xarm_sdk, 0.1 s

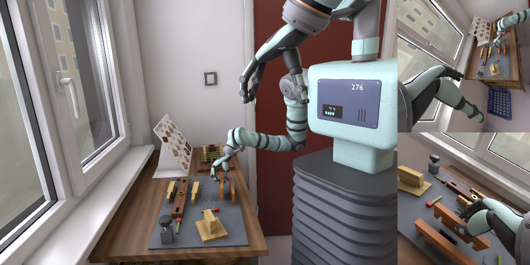R 310 -358 80, 9 33 -94, 91 -40 -5, 7, tips 14 29 104, 19 49 103, 3 48 101. L 479 140 494, 0 0 -100, -34 94 0, 81, tips 13 10 103, 18 -89 104, 3 -90 105. Base. Camera 772 461 557, -40 -88 -27, -90 43 -8
right.set_servo_cartesian([310.5, -357.7, 79.5, -176.7, -20.0, 65.2])
right.set_gripper_position(71)
right.move_thumb(14.1, 29.3, 103.9)
right.move_index(18.9, 49.3, 103.5)
right.move_middle(2.9, 47.9, 101.3)
left.set_servo_cartesian([479.4, 139.7, 494.0, 179.9, -0.1, -160.1])
left.set_gripper_position(850)
left.move_thumb(12.7, 10.3, 103.3)
left.move_index(17.8, -89.0, 104.3)
left.move_middle(3.4, -89.5, 105.2)
base.move(0.0, 0.0, 0.0)

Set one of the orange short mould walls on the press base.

right.set_servo_cartesian([296.1, -389.2, 106.9, -176.7, -19.9, 62.9])
right.set_gripper_position(0)
right.move_thumb(15.7, 45.1, 97.7)
right.move_index(17.4, 41.3, 100.0)
right.move_middle(3.6, 41.1, 97.5)
